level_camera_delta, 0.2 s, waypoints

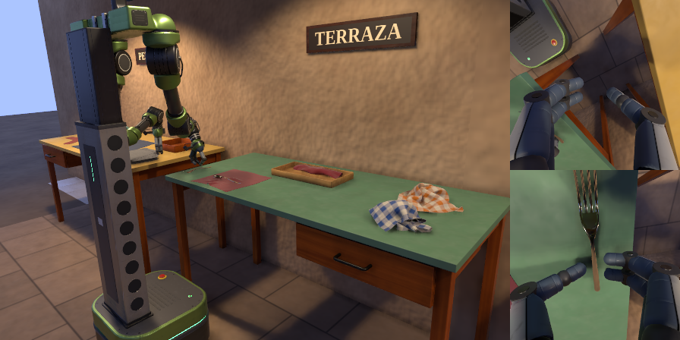R -343 526 2090, -1 100 6, -68 -6 73, 22, tips 0 -20 130, 12 19 131, -12 19 131. L -583 453 2182, 0 100 0, -20 0 98, 33, tips 0 26 146, 12 -25 147, -12 -25 146. Base. Camera 1355, -1 26 96, 100 4 0

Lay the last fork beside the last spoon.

R500505500498501499499t500500501i500500500m500500500 L500500500500500500499t500500500i500500500m500500500 B500500500
